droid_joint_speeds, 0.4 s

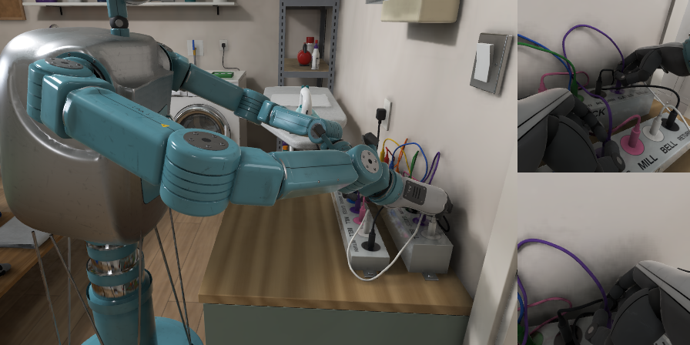R joints 85 35 -88 75 -140 31 -72, 726 -141 82, 33 65 -68, 90 -44 2, 0, tips 22 39 103, 19 55 108, 7 45 65. L joints 71 19 -72 71 78 -30 41, 618 -52 51, -15 -73 -66, -97 23 -3, 0, tips 23 -35 108, 19 -54 108, 6 -45 63. Torso joints 246. Base. Camera 445 -842 436, -7 93 -37, 100 7 0

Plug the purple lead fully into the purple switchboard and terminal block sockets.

[0.00, 0.01, 0.00, 0.01, -0.01, 0.00, 0.01, 1.00, 0.002, 0.004, -0.002, 0.004, -0.004, -0.006, 0.000, 0.000, -0.002, 0.00, 0.00, 0.00, 0.00, -0.01, 0.00, 0.01, 1.00, 0.000, 0.000, 0.000, 0.000, 0.000, 0.000, 0.000, 0.000, 0.000, 0.000, 0.000, 0.000, 0.000]
